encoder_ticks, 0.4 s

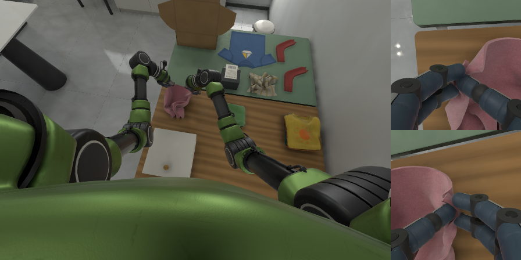R joints -27 22 78 34 -64 113, 614 100 116, 27 8 -96, -11 -99 -11, 0, tips 0 -9 145, 12 5 147, -12 4 146. L joints 13 21 81 43 -101 69, 637 261 115, 29 -4 -96, -17 -99 -1, 0, tips 0 9 143, 12 1 146, -12 -3 146. Torso joints 672. Base. Camera 89 10 871, 35 5 -93, 15 -99 0
1746,2297,2940,2430,1316,3337,0,0,-9,145,12,5,147,-12,4,146,2199,2289,2965,2539,901,2838,0,0,9,143,12,1,146,-12,-3,146,672,0,0,2048

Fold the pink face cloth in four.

1753,2287,2982,2423,1293,3327,0,0,21,126,12,-21,132,-12,-20,132,2202,2268,3022,2554,898,2856,0,0,-17,127,12,23,131,-12,20,132,672,0,0,2048
